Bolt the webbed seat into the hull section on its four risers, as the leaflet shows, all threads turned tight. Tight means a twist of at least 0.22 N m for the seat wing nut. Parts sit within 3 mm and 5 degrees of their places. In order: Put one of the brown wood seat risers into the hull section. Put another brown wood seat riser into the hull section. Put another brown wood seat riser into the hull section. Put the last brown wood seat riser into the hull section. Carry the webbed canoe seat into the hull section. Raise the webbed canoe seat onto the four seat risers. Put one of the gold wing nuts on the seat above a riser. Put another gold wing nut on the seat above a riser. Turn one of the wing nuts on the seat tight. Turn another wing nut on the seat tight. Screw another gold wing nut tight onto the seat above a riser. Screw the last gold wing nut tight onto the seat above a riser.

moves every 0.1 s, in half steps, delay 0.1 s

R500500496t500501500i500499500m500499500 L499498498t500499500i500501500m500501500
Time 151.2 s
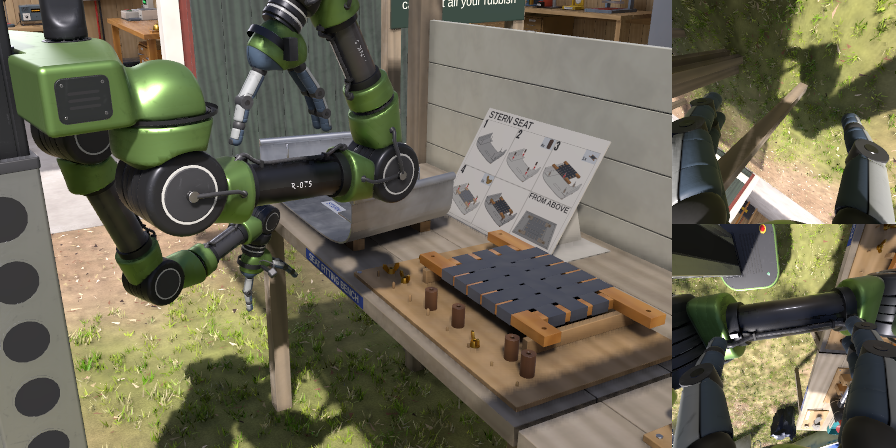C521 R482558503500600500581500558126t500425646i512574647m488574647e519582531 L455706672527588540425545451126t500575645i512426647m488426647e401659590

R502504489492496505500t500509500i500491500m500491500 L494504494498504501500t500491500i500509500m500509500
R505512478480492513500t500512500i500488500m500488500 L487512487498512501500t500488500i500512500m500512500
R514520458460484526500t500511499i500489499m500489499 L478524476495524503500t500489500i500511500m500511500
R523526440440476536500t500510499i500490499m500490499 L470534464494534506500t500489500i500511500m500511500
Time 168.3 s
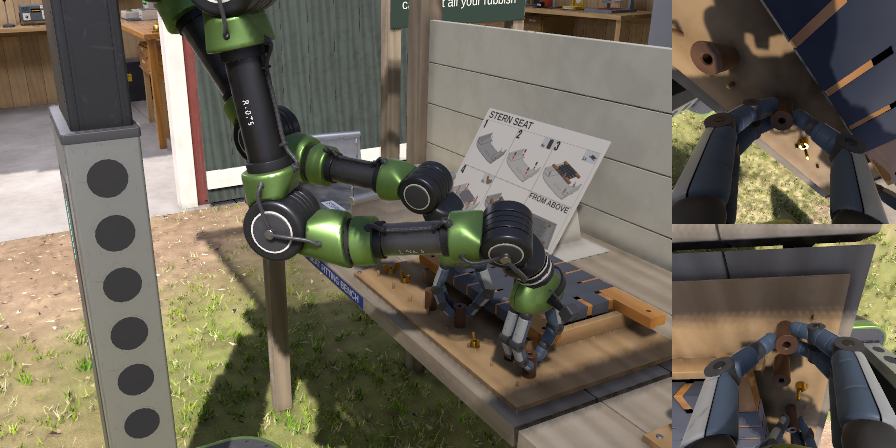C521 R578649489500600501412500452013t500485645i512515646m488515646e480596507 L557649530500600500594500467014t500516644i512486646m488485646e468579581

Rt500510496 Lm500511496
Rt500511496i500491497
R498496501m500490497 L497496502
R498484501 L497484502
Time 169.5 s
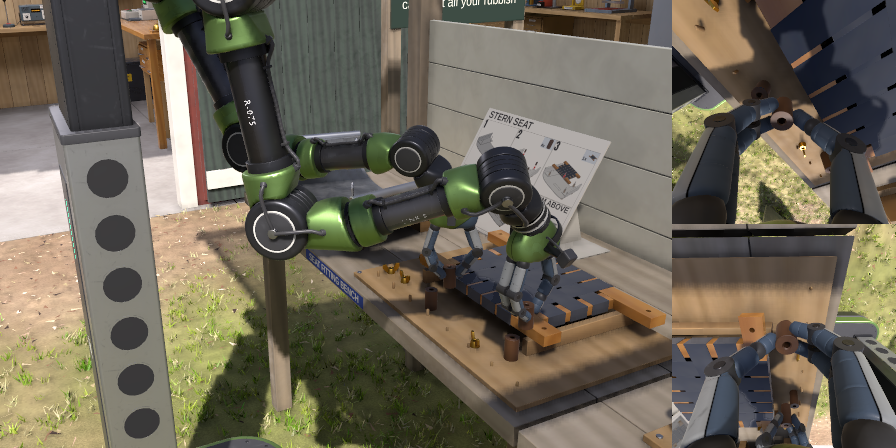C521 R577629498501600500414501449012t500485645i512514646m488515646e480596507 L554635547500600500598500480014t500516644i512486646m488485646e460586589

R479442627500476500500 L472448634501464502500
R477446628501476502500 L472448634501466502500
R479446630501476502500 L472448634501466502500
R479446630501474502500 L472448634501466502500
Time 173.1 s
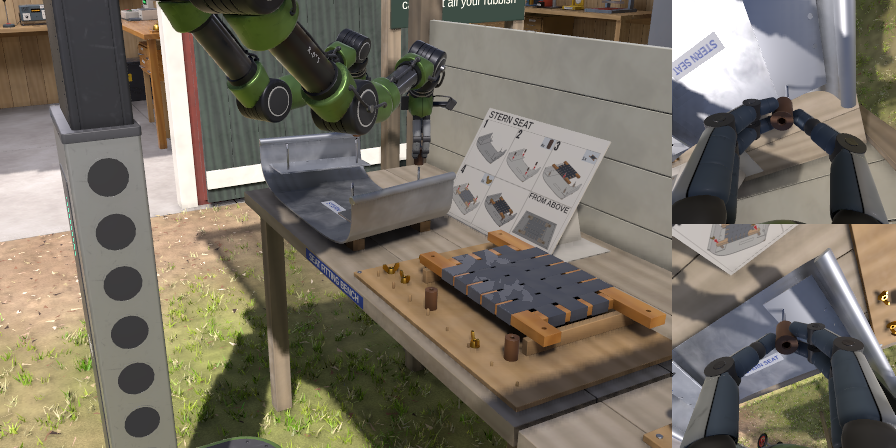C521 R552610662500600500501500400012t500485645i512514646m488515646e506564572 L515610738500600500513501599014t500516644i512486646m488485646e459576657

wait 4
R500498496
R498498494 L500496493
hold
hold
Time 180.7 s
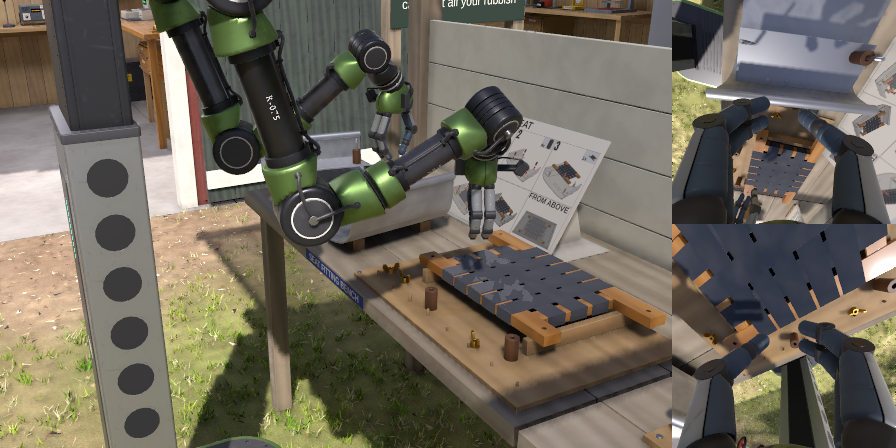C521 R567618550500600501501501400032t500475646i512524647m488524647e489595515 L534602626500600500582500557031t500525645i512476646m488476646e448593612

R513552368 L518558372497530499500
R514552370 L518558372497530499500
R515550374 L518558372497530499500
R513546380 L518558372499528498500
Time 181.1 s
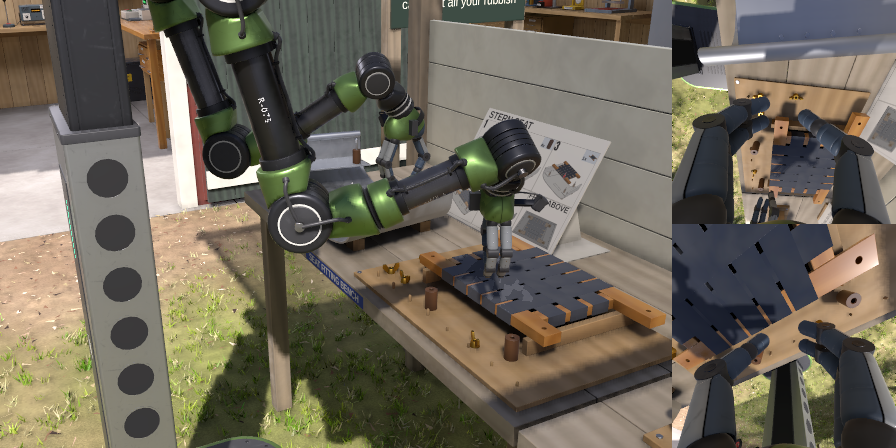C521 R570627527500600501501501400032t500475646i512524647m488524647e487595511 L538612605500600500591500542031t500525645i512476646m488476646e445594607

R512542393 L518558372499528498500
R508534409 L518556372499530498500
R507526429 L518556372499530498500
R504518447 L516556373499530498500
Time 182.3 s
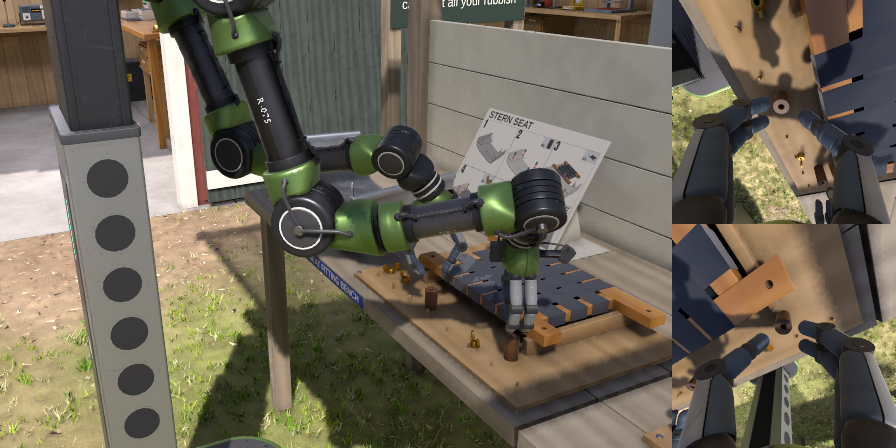C521 R574638502500600500501500400032t500475646i512524647m488524647e490594505 L547637549500600500600500500031t500525645i512476646m488476646e454589591

hold
hold
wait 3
R497498502 L498500504
R498498504 L496500505
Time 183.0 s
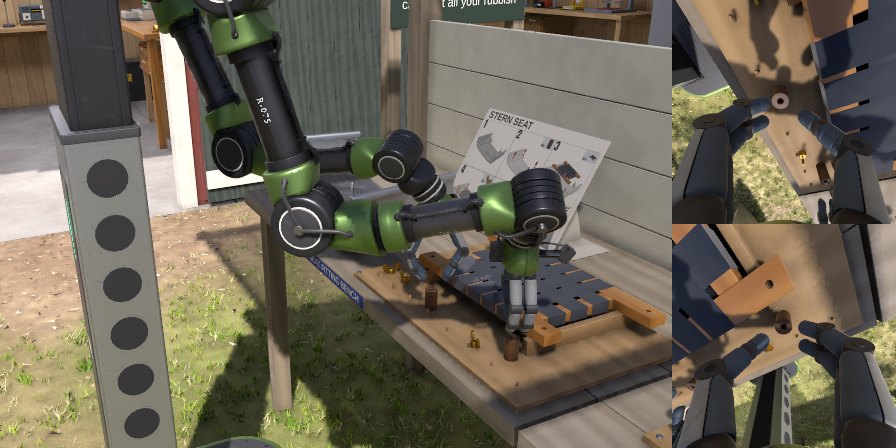C521 R574638502500600500501500400032t500475646i512524647m488524647e490594505 L547638547500600500600500498031t500525645i512476646m488476646e455588591

hold
hold
hold
R497514502 L497514502500502500500
R498530504 L494528502
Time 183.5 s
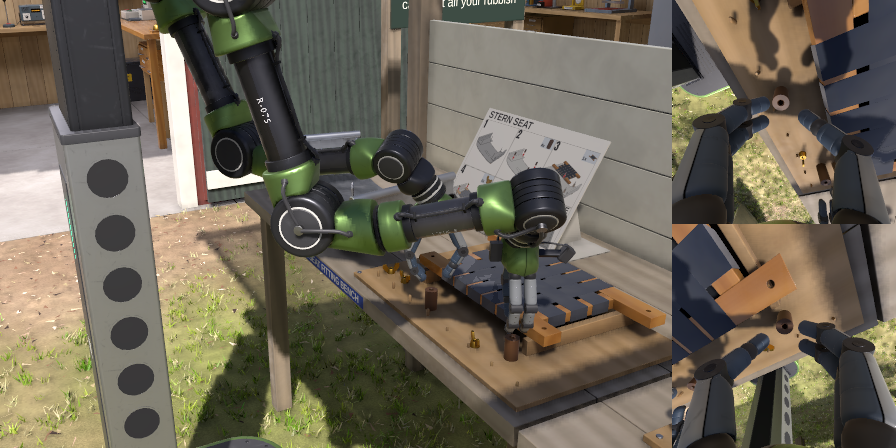C521 R574638502500600500501500400032t500475646i512524647m488524647e490594505 L547638548500600500600500498031t500525645i512476646m488476646e454589591

R496544505 L494544502
R498548504 L497548502
R497544502 L497546502
R497536502 L497536502
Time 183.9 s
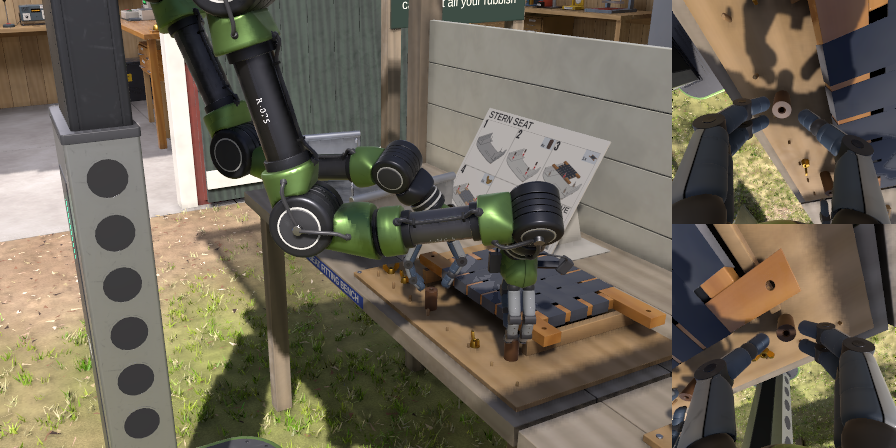C521 R574644503500600500501500400032t500475646i512524647m488524647e490594505 L547644548500600500600500497031t500525645i512476646m488476646e454589591

L498522501500500500500
R498508501
hold
hold
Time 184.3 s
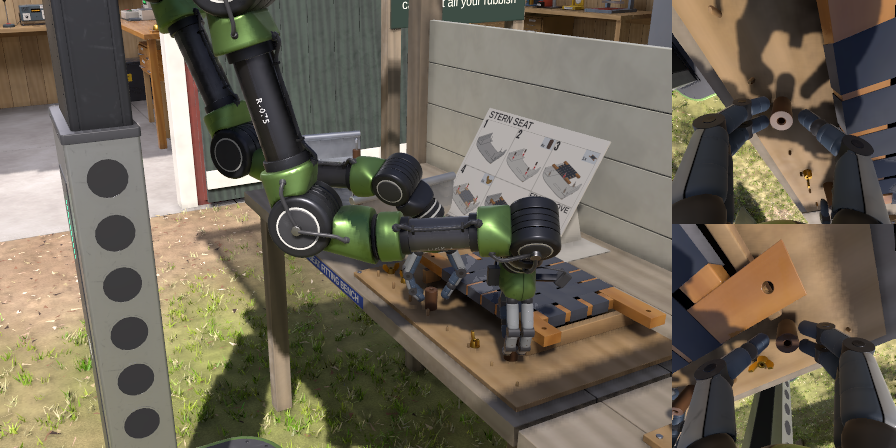C521 R573649503500600500501500400032t500475646i512524647m488524647e489594505 L547649548500600500600500497031t500525645i512476646m488476646e454589591

hold
Rt500505500i500495500m500494500 Lt500495500i500505500m500505500
hold
Rt500505500i500494500m500494500 Lt500495500i500505500m500505500
Rt500505500i500494500m500494500 Lt500495500i500505500m500505500
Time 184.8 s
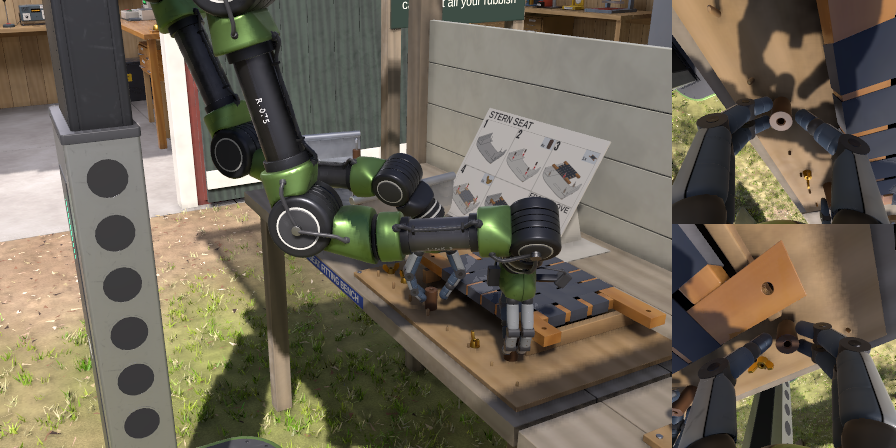C521 R574649503500600500501500400023t500479646i512520647m488519647e489594505 L547649548500600500600500498023t500521645i512480646m488480646e454589591

Rt500505500i500494500m500494500 Lt500495500i500505500m500505500
Rt500505500i500494500m500494500 Lt500495500i500505500m500505500
Rt500501500i500499500m500499500 Lt500501500i500505500m500505500
Rt500506498i500495498m500495498 Lt500495498i500504499m500503499
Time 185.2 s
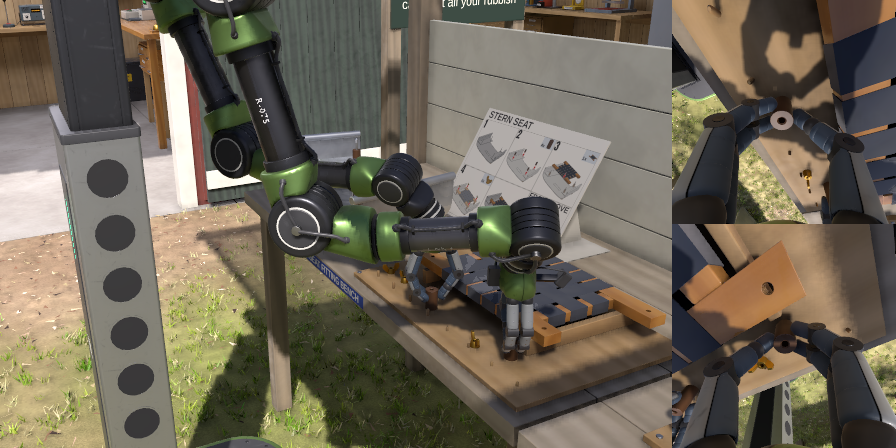C521 R574649503500600500501500400015t500482646i512516647m488514648e489594505 L547649548500600500600500498015t500517646i512484647m488484647e454589591

Rt500512495i500491496m500491496 Lt500489495i500507497m500507497
Rt500516493i500488495m500488495 Lt500483493i500509496m500509496
Lt500485494i500510496m500510496
Ri500487495m500488495 Li500511496m500511496
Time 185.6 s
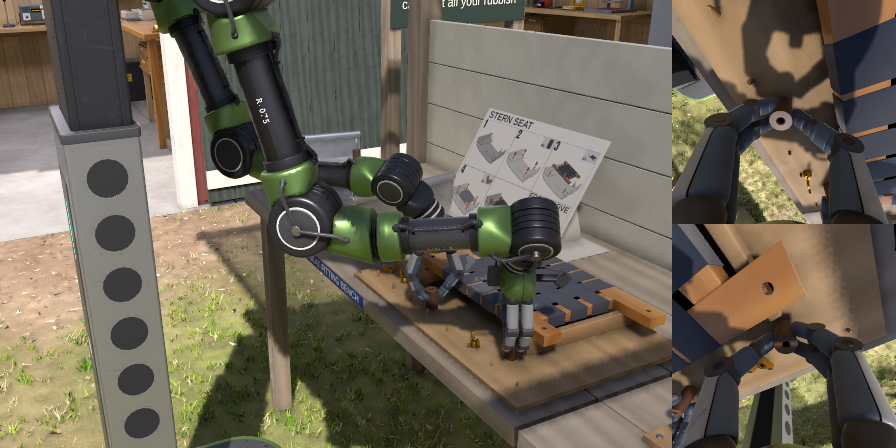C521 R574649503500600500501500400012t500485645i512515647m488513647e489594505 L547649548500600500600500498012t500514644i512485647m488485647e454589591

Li500512495
hold
hold
R492492510 L492488510500496500500
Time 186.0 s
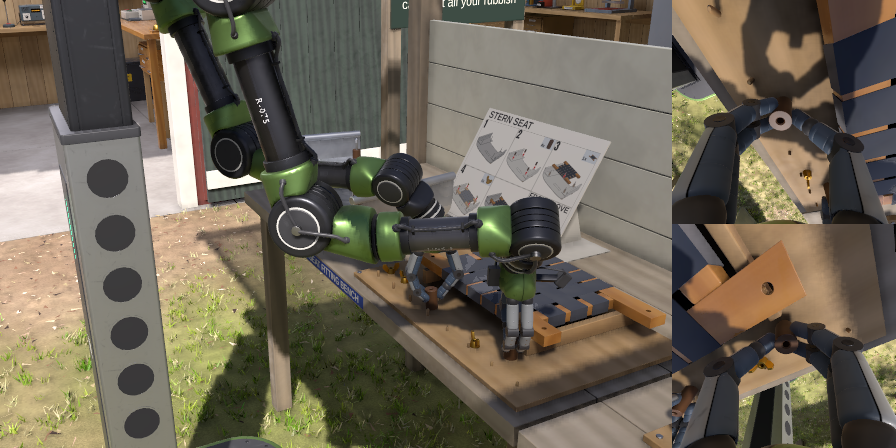C521 R574649503500600500501500400012t500485645i512515647m488513646e489594505 L547649548500600500600500498012t500514644i512485646m488485647e454589591

R486484523500498500500 L488478522500492500500
R478472540 L480464536500488500500
R473462555 L476452551500484500500
R463452571500498500500 L470434564500478500500
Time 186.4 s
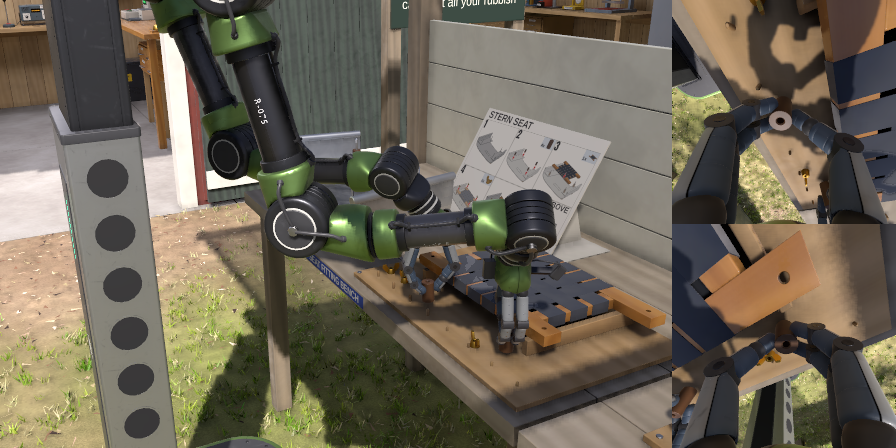C521 R572646507500600500501500400012t500485645i512515647m488513646e488595506 L545645552500600500600500502012t500514644i512485646m488485647e452590593

R457442585500496500500 L464422578500474500500
R451434595 L459412588500470500500
R449430602502496499500 L456408595501468502500
R446428605502496499500 L453406597503466501500
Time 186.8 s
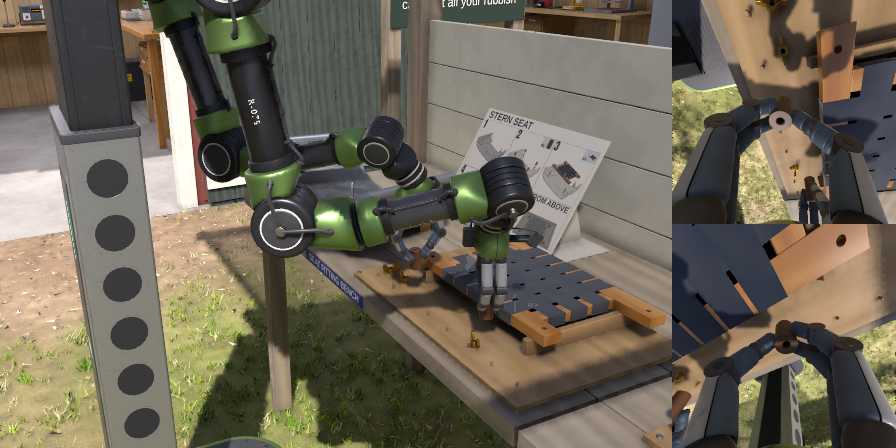C521 R565637521500600499503499400012t500485645i512515647m488513646e481596509 L539633564500600499599500517012t500514644i512485646m488485647e446593598

R447428607501496502500 L454404598503466501500
R447428607501496502500 L452406599501466502500
R447428607501496502500 L452412604501466502500
R446428605500494500500 L450422611501466502500
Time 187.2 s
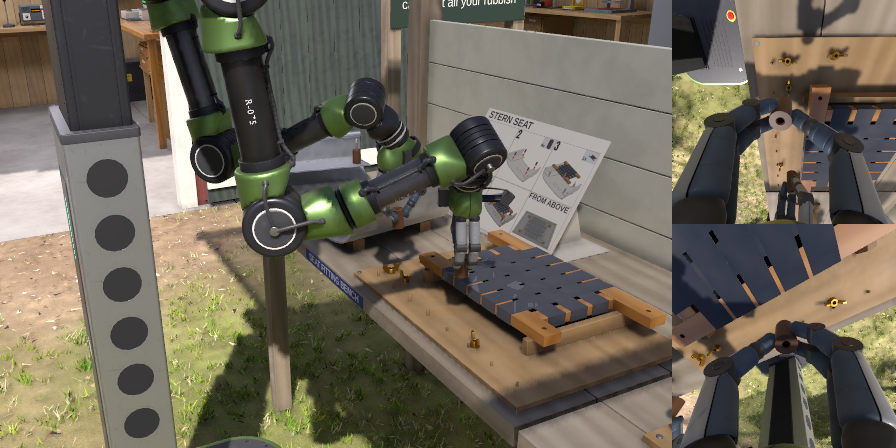C521 R556625538500600500505500400012t500485645i512515647m488513646e476597512 L532617581500600500593500536012t500514644i512485646m488485647e441594602

R447428607 L446434615501466502500
R446432608502496499500 L443452622501466502500
R445436611503496501500 L443468626501466502500t500488495m500512495
R442446613503496501500 L441482630503466501500
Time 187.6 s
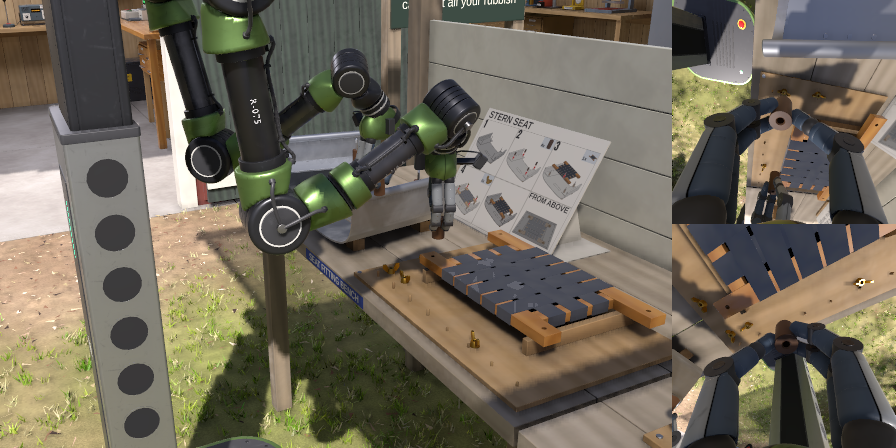C521 R548613556501600499508499400012t500485645i512515647m488513646e476597514 L523607600500600499585501553012t500514644i512485646m488485646e437596606

R442454618501496502500 L441492630502466499500
R440466619501496502500 L439496631502466499500
R440476621501496502500 L438500630501466502500
R438488622502496499500 L438500630501466502500
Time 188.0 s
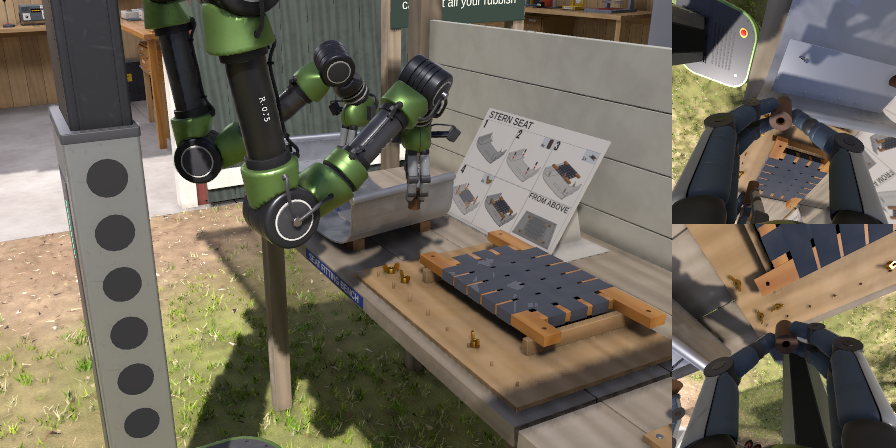C521 R538606576500600499510499401012t500485645i512515647m488513646e478596518 L513605622500600499573500569012t500515644i512485646m488485646e429597610

R439496624502496499500 L440502629501466502500
R438502622502496499500 L441502630503466501500
R438504622503496501500 L441504630503466501500
R438506622501494502500 L441504630503466501500
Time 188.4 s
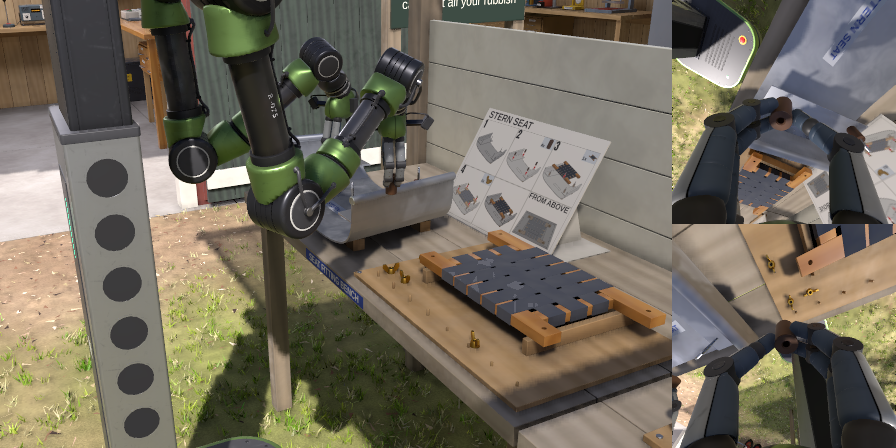C521 R528606596500600499513499401012t500485645i512515647m488513646e480595524 L504606643500600499558501582012t500515644i512485646m488485646e424597612

R440508621 L441504630502466499500
R442512618502496499500 L441506630503466501500
R443512612502496499500 L441506630503466501500
R449512599 L441506630503466501500
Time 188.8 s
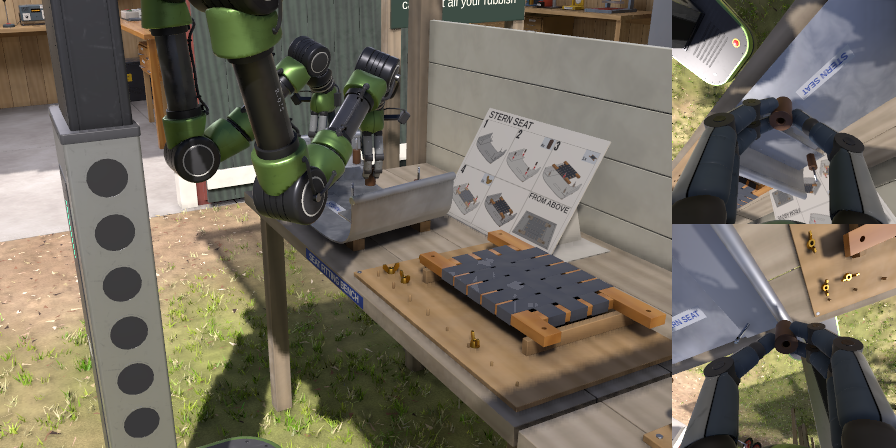C521 R518607617500600499515499401012t500485645i512515647m488513646e482593534 L494607665500600499541501591012t500515644i512485646m488485646e423597612

R457510585 L440504629501466502500
R467508564503498501500 L441504630501466502500
R475504547 L441504630503466501500
R484502527 L441504630503466501500
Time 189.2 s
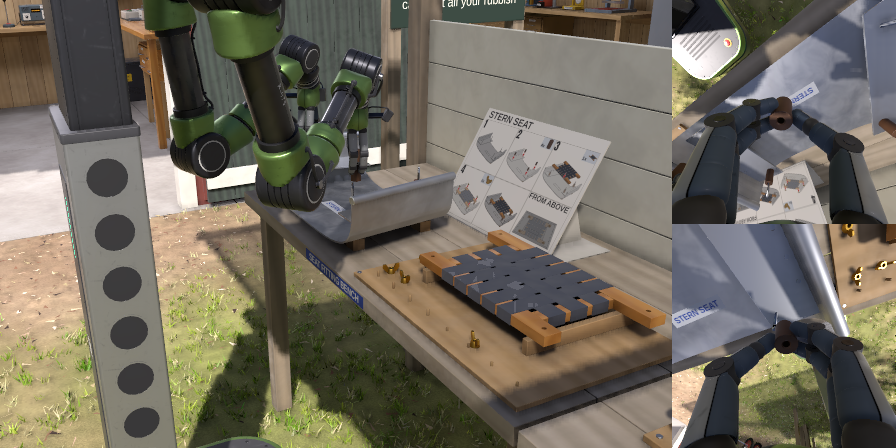C521 R512609631500600500517500401012t500485645i512515647m488513646e482591542 L484608687500600499522501598012t500515644i512485646m488485646e427597617

L441504628503466501500
L444504624503468501500
R499498498 L446504620503468501500
L454502606502472499500
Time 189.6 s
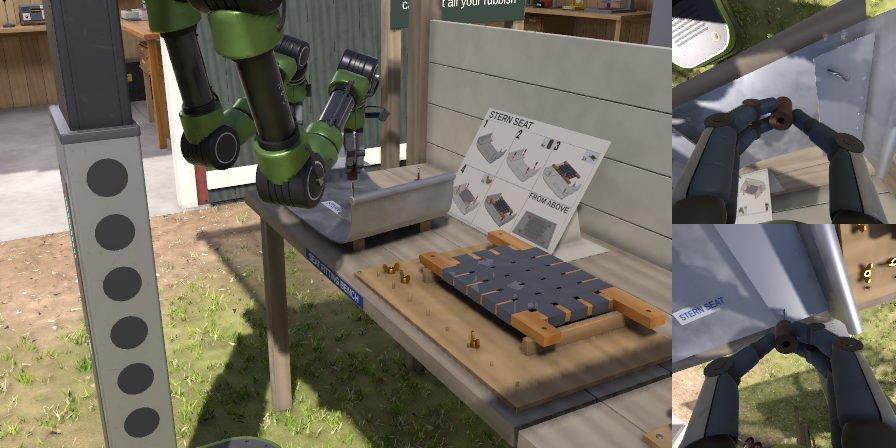C521 R510610633500600500517500401012t500485645i512515647m488513646e481590544 L474609708500600499503501600012t500515644i512485646m488485646e431595627

L458502591500476500500
L468500568503482501500
L475500549503486501500
L485498529
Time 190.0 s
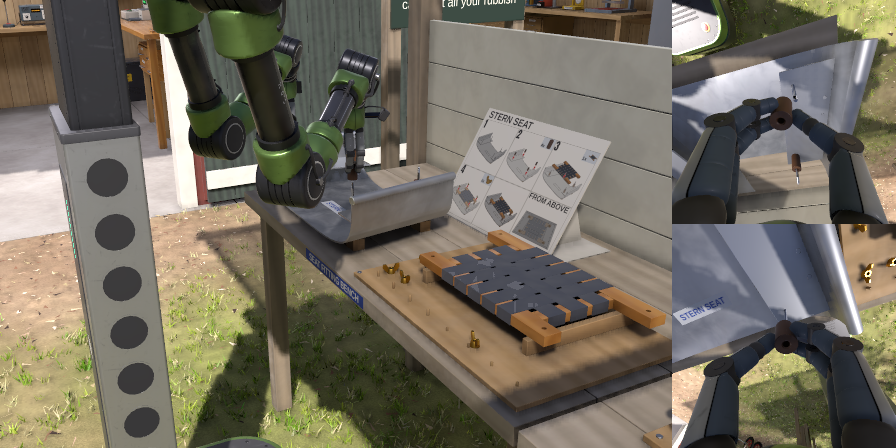C521 R510610634500600500517500401012t500485645i512515647m488513646e481590544 L467610723500600499490501599012t500515644i512485646m488485646e434593637

hold
hold
hold
hold
hold
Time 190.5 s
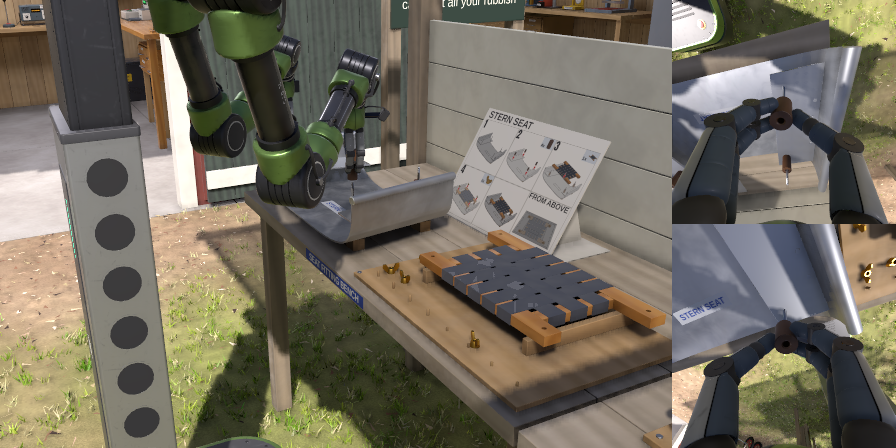C521 R510610634500600500517500401012t500485645i512515647m488513646e481590544 L466610726500600500487500599012t500515644i512485646m488485646e434592639

hold
R500498496t500513495i500486494 L501498494
Lt500488496i500512495
hold
R500498496 L500498496
hold
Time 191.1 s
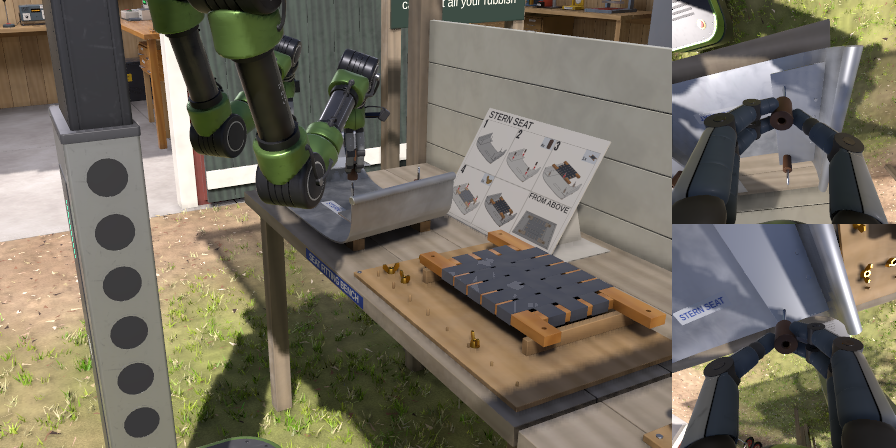C521 R510610633500600500517500401012t500484645i512514646m488513646e481590544 L466610726500600500487500599012t500515645i512486646m488486646e434592639

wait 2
R499502498
R498506497 L501504497
R498510497 L501508497
R497512495 L501512497
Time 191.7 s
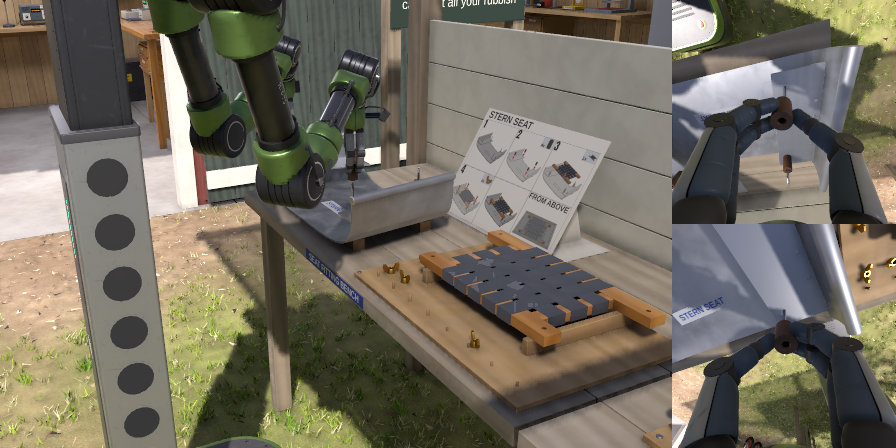C521 R510610633500600500517500401012t500484645i512514646m488513646e481590543 L466610726500600500487500599012t500515645i512486646m488486646e434592638

R498514497 L499512498
R498514497 L499512498
R500514496 L499512498
R500514496 L499512498
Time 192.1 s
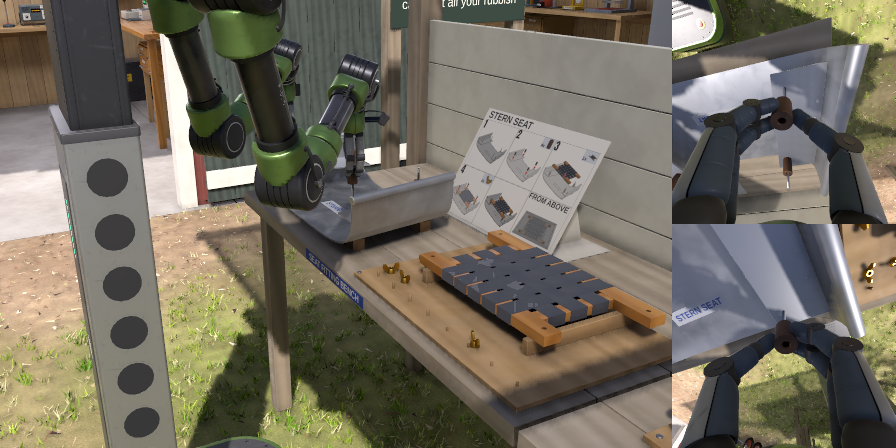C521 R510612633500600500517500401012t500484645i512514646m488513646e481591543 L467612726500600500487500599012t500515645i512486646m488486646e434592638

R500512496 L500512496
R498508497 L500508496
hold
hold
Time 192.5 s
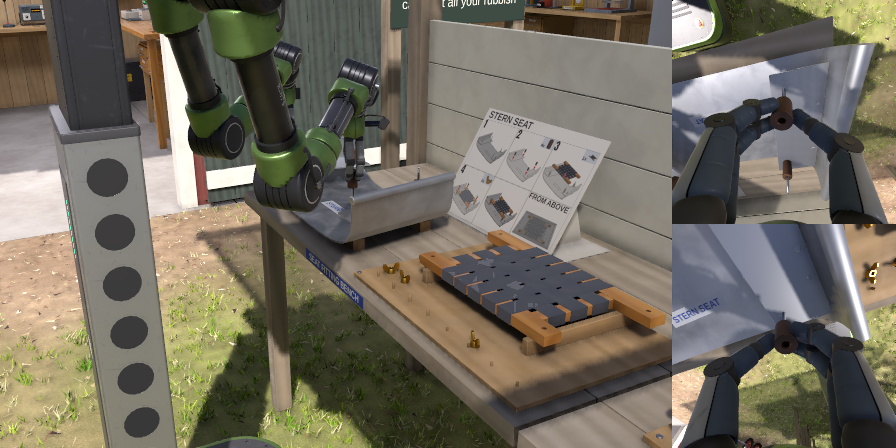C521 R510615633500600500517500401012t500484645i512514646m488513646e481591542 L466614726500600500487500599012t500515645i512486646m488486646e433593637

hold
R501502497 L498500497
R501512497 L499510498
R501526497 L499526498
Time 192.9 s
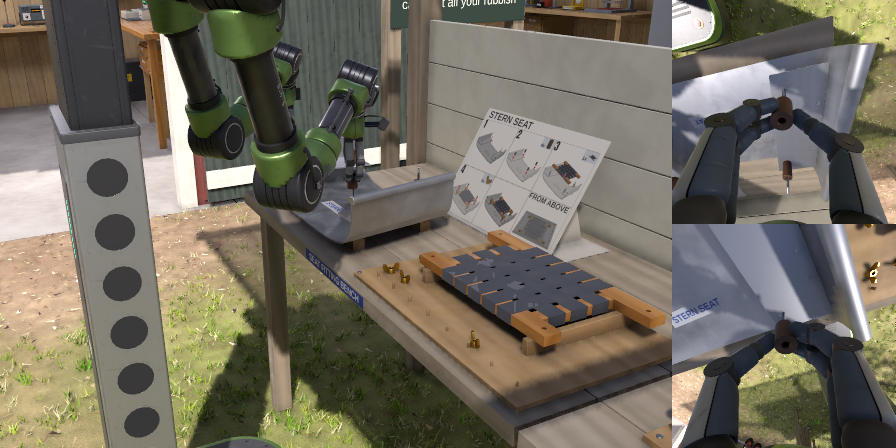C521 R510615633500600500517500401012t500484645i512514646m488513646e481591542 L467615726500600500487500599012t500515645i512486646m488486646e433593637

R499544498 L499544498
R498558497 L499556498
R498562497 L499560498
R500556496 L498554497
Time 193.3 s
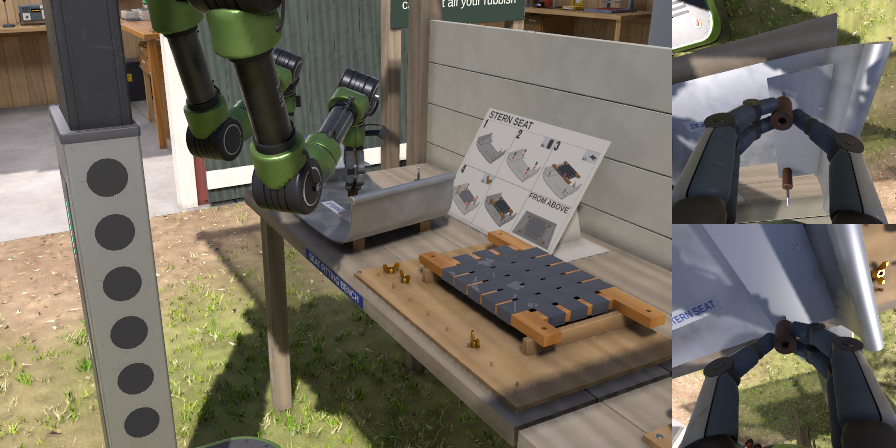C521 R510621633500600500517500401012t500484645i512514646m488513646e480592540 L466621726500600500487500599012t500515645i512486646m488486646e432593635

R500544496 L498542497500500500500
R500532496 L500530496
R500520496 L501518497
hold
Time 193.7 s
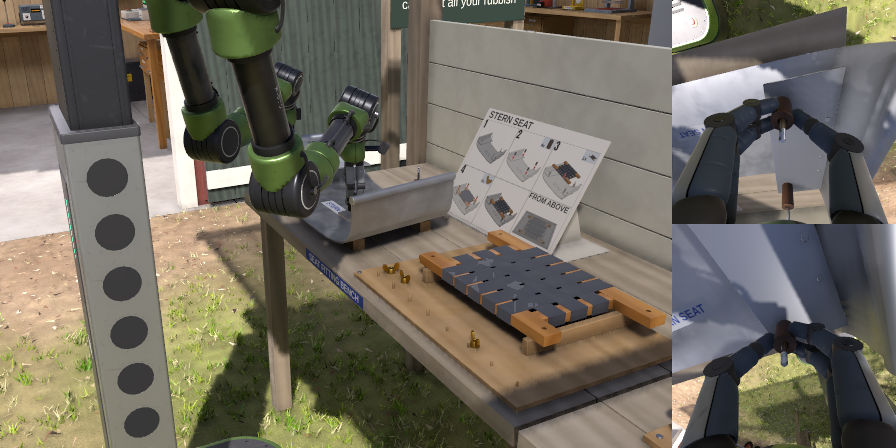C521 R510629633500600500517500401012t500484645i512514646m488512646e479592538 L466629726500600500487500599012t500515645i512486646m488486646e431594633

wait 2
Rt500511496i500491496m500492497 Lt500490496i500508497m500508497
Rt500504499i500497499m500497499 Lt500497499i500503499m500503499
Rt500499500i500501500m500501500 Lt500501500i500499500m500499500
Rt500498500i500502500m500502500 Lt500502500i500498500m500498500
Rt500497500i500503500m500503500 Lt500503500i500497500m500497500
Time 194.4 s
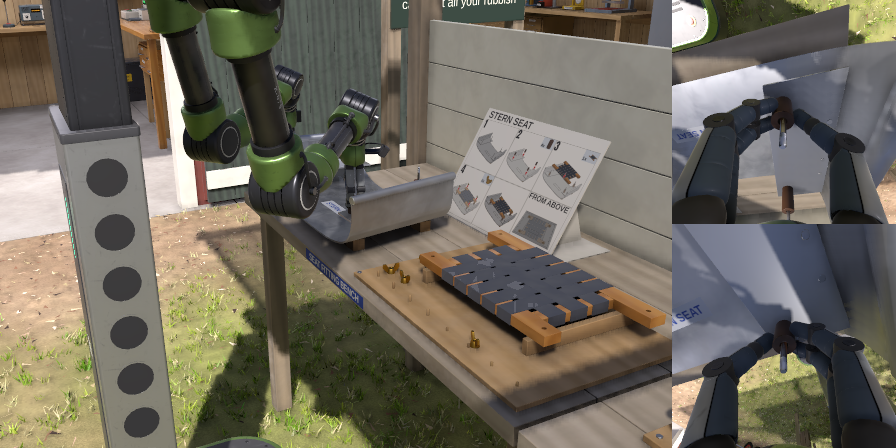C521 R510630633500600500517500401015t500482646i512515646m488513646e479592538 L467630726500600500487500599015t500517645i512485646m488485646e431594633

Rt500497500i500504500m500505500 Lt500504500i500496500m500496500
Rt500488499i500512500m500514500 Lt500512500i500487500m500487500
Rt500485500i500517501m500518501 Lt500515500i500484500m500484500
Rt500488500m500515500
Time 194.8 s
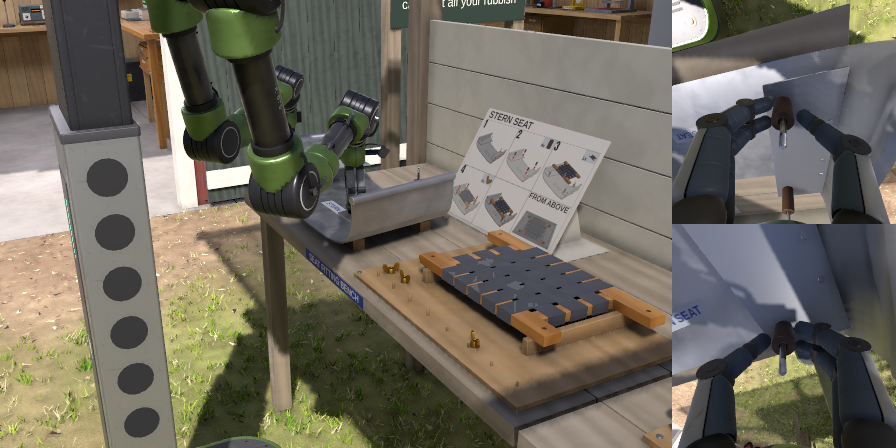C521 R510631633500600500517500401032t500474645i512523646m488522646e479593538 L467631726500600500487500599032t500526646i512477646m488477646e431594633

Ri500508500 Lm500492500
Li500497500
Lt500501500
R499496498 L500496496
R499484498 L507494488500502500500
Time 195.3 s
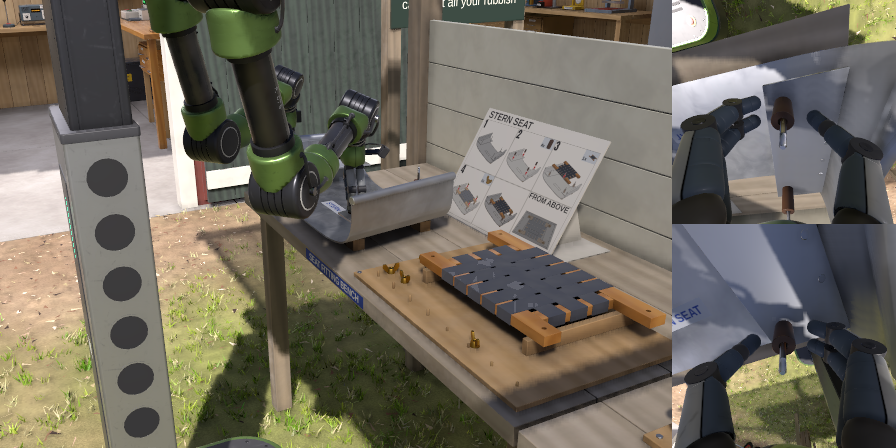C521 R510631633500600500517500401051t500465645i512534647m488534646e479593538 L467631726500600500487500599051t500534645i512467646m488466646e431594633

R499468498 L518490479501506497500
R499448498 L534484464501510497500
R500430493 L547478451500514496500
R513414475499502498500 L563472439500518496500
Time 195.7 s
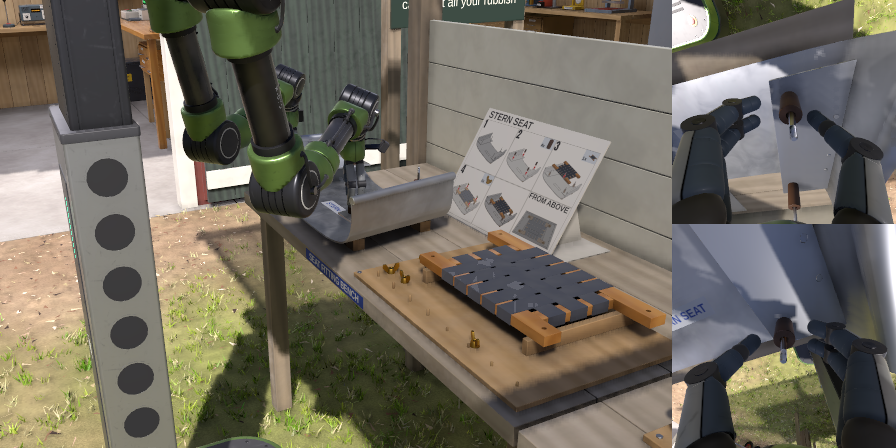C521 R510627633500600500517500401052t500465645i512534646m488534646e479592538 L469629723501600500490500599051t500535645i512467646m488466646e431594632

R525406453499508498500 L574466427500522493500
R542412428499516498500 L587464416500524493500
R554422406501526497500 L591460409500526493500
R562436392500532496500 L596460408499528491500
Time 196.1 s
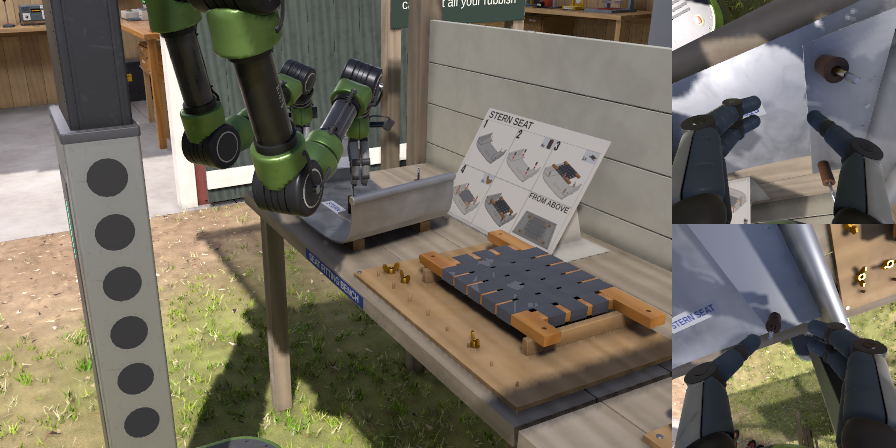C521 R514612627501600500513500401052t500465645i512534646m488534646e481592539 L481625713504600500501500600051t500535645i512467646m488466646e432595627

R565448383500534496500 L595458406499528491500
R567462381498534494500 L596460408497528492500
R567472379497534495500 L596460408497528492500
R569482378497534495500 L596460408497528492500
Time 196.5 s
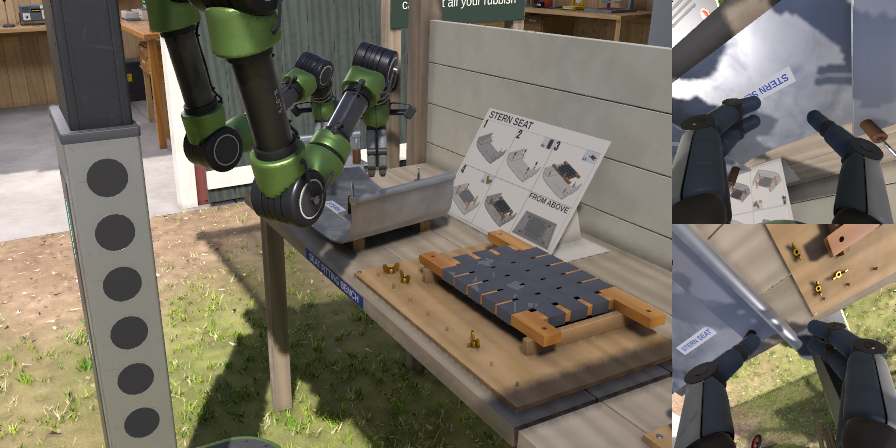C521 R525603609503600501495501400052t500465645i512534646m488534646e481594531 L497618698508600499517500599051t500535645i512467646m488466646e433595624

R571488377497534495500 L596458408497528492500
R571496377497534495500 L596458408496528490500
R571500377497534495500 L596462405495528492500
R570506375497534495500 L596466405495528492500
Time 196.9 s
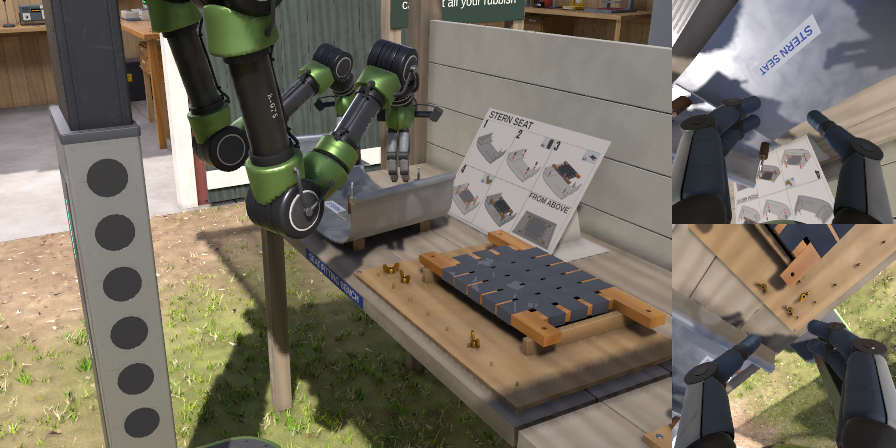C521 R537600589505600499475500403052t500465645i512534646m488534646e480596523 L514612683511599496533500595051t500535645i512467646m488466646e438595623

R571512377498534494500 L597470407496528493500
R569522378497534495500 L597476407496528493500
R568528380497534495500 L599482406496528493500
R567538381497534495500 L599488406495528492500
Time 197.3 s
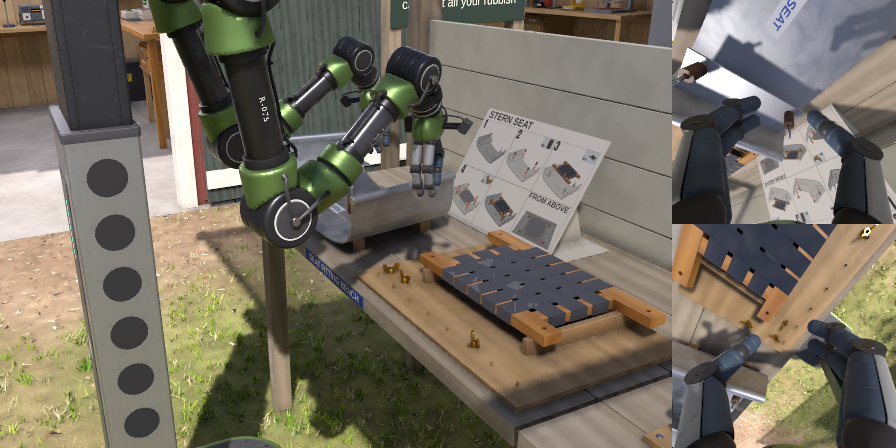C521 R549602569507600497457500410052t500465645i512534646m488534646e477596517 L530607667514599492547501588051t500535645i512467646m488466646e446593623

R566544384497534495500 L598494404495528492500
R564548385495534496500 L599500406495528492500
R564550385495534496500 L598506404495528492500
R564552385495534496500 L599516406496528493500
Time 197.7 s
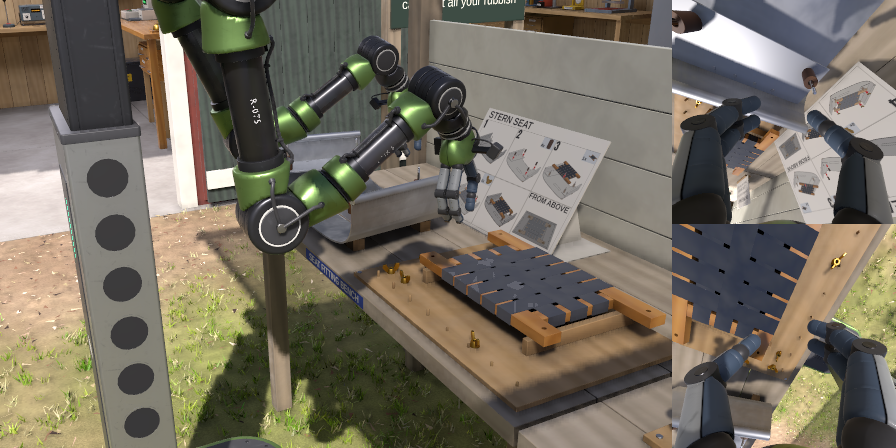C521 R561609549508599494440500420052t500465645i512534646m488534646e475597513 L547605652516598487561501579051t500535645i512467646m488466646e454590622

R566552387497534495500 L597524407494528494500
R566552387495534496500 L595538411494528494500
R566550387494534494500 L592548413493528493500
R563548391494534494500 L588558415493528493500
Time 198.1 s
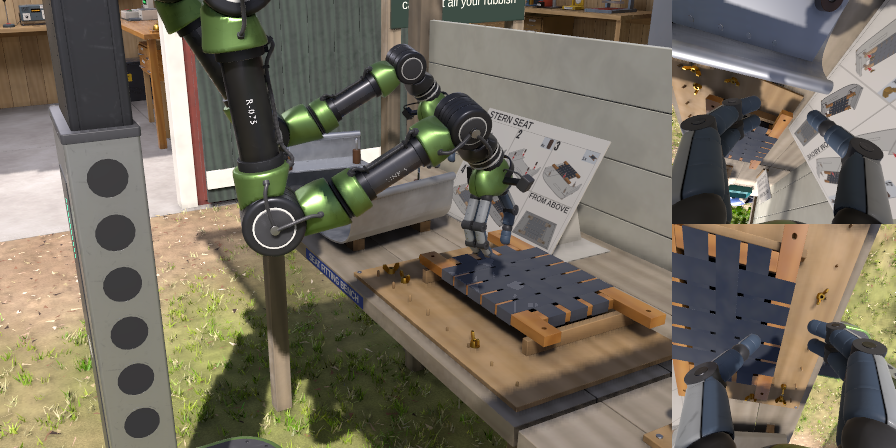C521 R572618530508599490426500433052t500465645i512534646m488534646e475597512 L564609636516597481573501568051t500535645i512467646m488466646e463587619

R559546396495532496500 L586562419493526493500
R553540409495528496500 L581564422494526494500
R545534422496524498500 L579564426494524494500
R535526440496518498500 L569556437494522494500
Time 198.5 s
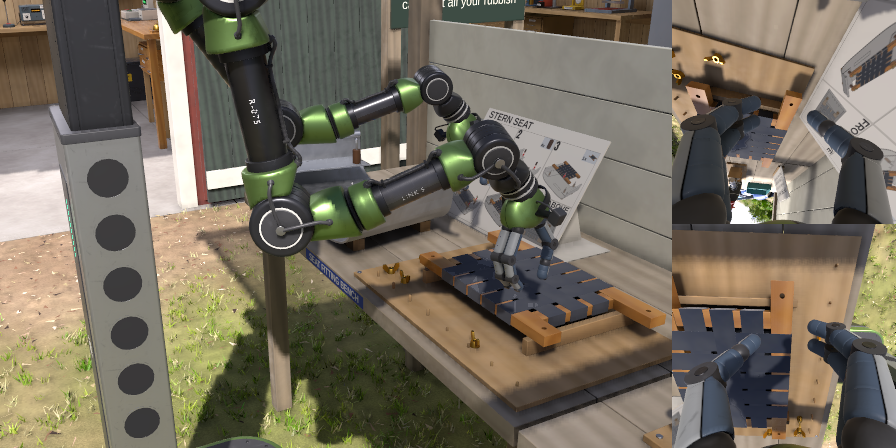C521 R583626513508599486414499448052t500465645i512534646m488534646e480596511 L579619622516596475583501556051t500535645i512467646m488466646e471582617

R524518456498514497500 L558548446494520494500
R513510475 L544536460495514496500
R504504488499504498500 L531526471496510498500
L517514482498506497500
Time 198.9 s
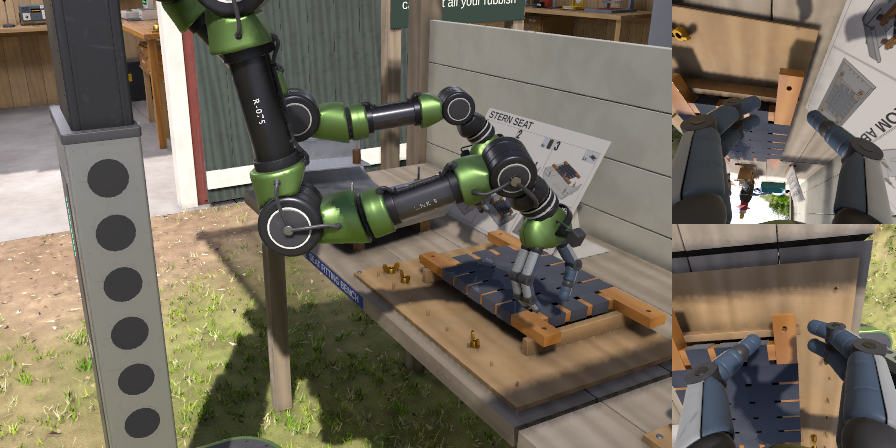C521 R588630504507599484410500456052t500465645i512534646m488534646e483596510 L590628612514594470589501545051t500535645i512467646m488466646e480576615

hold
hold
hold
L498498501500500500500
